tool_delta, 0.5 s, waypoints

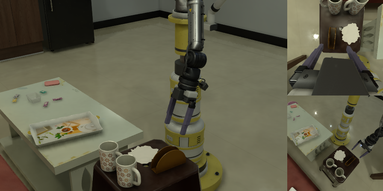R 93 620 1100, -28 95 -17, -52 0 85, 80. Camera 1241, -1 42 91, 100 3 0

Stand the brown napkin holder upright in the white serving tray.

R501498509500502500500
